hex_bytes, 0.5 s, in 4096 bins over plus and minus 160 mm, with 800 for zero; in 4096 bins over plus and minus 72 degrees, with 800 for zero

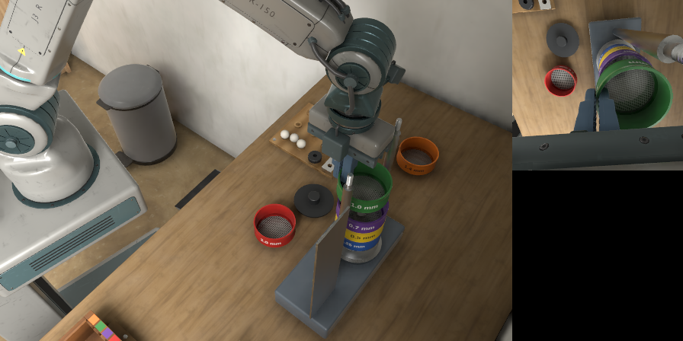R 103 598 453, 0 100 0, 76 0 -65, 3. Base. Camera 822, -4 79 61, 100 5 0

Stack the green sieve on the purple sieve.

80782C852800800800FF3800800800
